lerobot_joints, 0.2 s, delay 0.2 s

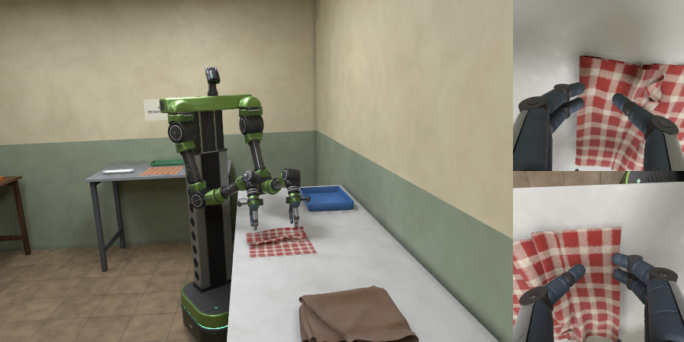R joints -29 8 111 -33 -94 -132, 501 -53 56, 0 1 -100, -88 48 0, 35, tips 0 -26 145, 12 26 147, -12 26 147. L joints -8 15 102 13 -79 162, 598 124 56, 0 0 -100, 88 -47 0, 36, tips 0 27 145, 12 -26 147, -12 -26 147. Torso joints 568. Base. Camera 1992 -1003 709, -82 53 -21, 55 83 -4
{"right_j1.pos": -29.3, "right_j2.pos": 8.5, "right_j3.pos": 111.1, "right_j4.pos": -32.9, "right_j5.pos": -94.5, "right_j6.pos": -132.2, "right_grip.pos": 28, "right_thumb_x.pos": 0.0, "right_thumb_y.pos": -26.2, "right_thumb_z.pos": 145.4, "right_index_x.pos": 11.5, "right_index_y.pos": 26.0, "right_index_z.pos": 146.8, "right_middle_x.pos": -11.5, "right_middle_y.pos": 25.9, "right_middle_z.pos": 146.7, "left_j1.pos": -8.0, "left_j2.pos": 15.3, "left_j3.pos": 101.8, "left_j4.pos": 13.0, "left_j5.pos": -78.9, "left_j6.pos": 161.8, "left_grip.pos": 29, "left_thumb_x.pos": 0.0, "left_thumb_y.pos": 27.2, "left_thumb_z.pos": 145.4, "left_index_x.pos": 11.5, "left_index_y.pos": -26.2, "left_index_z.pos": 146.6, "left_middle_x.pos": -11.5, "left_middle_y.pos": -26.3, "left_middle_z.pos": 146.7, "t1.pos": 568.1, "forward.pos": 0.0, "left.pos": 0.0, "turn_left.pos": 0.0}

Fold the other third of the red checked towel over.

{"right_j1.pos": -29.5, "right_j2.pos": 7.3, "right_j3.pos": 109.8, "right_j4.pos": -32.7, "right_j5.pos": -92.8, "right_j6.pos": -130.0, "right_grip.pos": 30, "right_thumb_x.pos": 0.0, "right_thumb_y.pos": -27.1, "right_thumb_z.pos": 145.6, "right_index_x.pos": 11.5, "right_index_y.pos": 26.9, "right_index_z.pos": 147.0, "right_middle_x.pos": -11.5, "right_middle_y.pos": 26.6, "right_middle_z.pos": 146.9, "left_j1.pos": -8.1, "left_j2.pos": 14.7, "left_j3.pos": 100.0, "left_j4.pos": 13.3, "left_j5.pos": -77.5, "left_j6.pos": 160.6, "left_grip.pos": 29, "left_thumb_x.pos": 0.0, "left_thumb_y.pos": 27.5, "left_thumb_z.pos": 145.5, "left_index_x.pos": 11.5, "left_index_y.pos": -26.2, "left_index_z.pos": 146.7, "left_middle_x.pos": -11.5, "left_middle_y.pos": -26.7, "left_middle_z.pos": 146.8, "t1.pos": 568.0, "forward.pos": 0.0, "left.pos": -0.3, "turn_left.pos": 0.0}
